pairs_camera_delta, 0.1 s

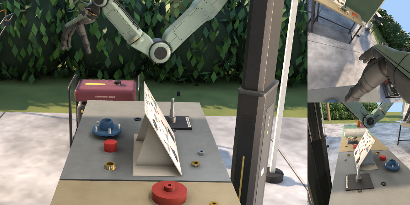R -344 -239 1927, -3 95 32, -88 -18 45, 115, tips 19 -13 148, 27 125 149, 5 126 150, -16 126 145. Base. Camera 816, 3 -95 -32

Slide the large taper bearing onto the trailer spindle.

position x=+0 y=+0 z=+0 rotation rx=+0.1 ry=+0.0 rz=+0.0 thumb thumb_x=+0 thumb_y=+0 thumb_z=+0 | base forward=+14 left=+1 turn_left=+5.5
